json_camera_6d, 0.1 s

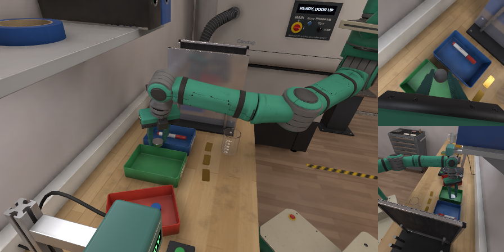R -121 53 812, -17 61 77, 92 -18 34, 43. Camera 588, 4 -83 -55
{"arm": {"position": [-0.121, 0.053, 0.812], "rotation": [-0.344, -0.774, 0.532, 0.923, -0.175, 0.342], "gripper": 0.043}}

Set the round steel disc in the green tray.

{"arm": {"position": [-0.120, 0.079, 0.786], "rotation": [-0.461, -0.746, 0.481, 0.861, -0.246, 0.445], "gripper": 0.033}}
